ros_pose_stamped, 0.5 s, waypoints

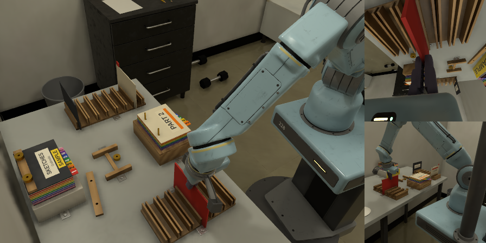R 574 93 874, 5 -24 -97, 98 18 0, 3. Base. Camera 806 508 1507, -32 -67 -67, -92 39 5
pose: {position: {x: 0.5742, y: 0.0934, z: 0.8736}, orientation: {x: 0.634, y: 0.763, z: -0.078, w: 0.094}}
gripper: {position: 0.0028}
base: {forward: 0.0000, left: 0.0000, turn_left: 0.000}

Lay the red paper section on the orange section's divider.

pose: {position: {x: 0.5709, y: 0.0834, z: 0.9993}, orientation: {x: 0.671, y: 0.736, z: -0.059, w: 0.062}}
gripper: {position: 0.0000}
base: {forward: 0.0001, left: 0.0000, turn_left: 0.000}
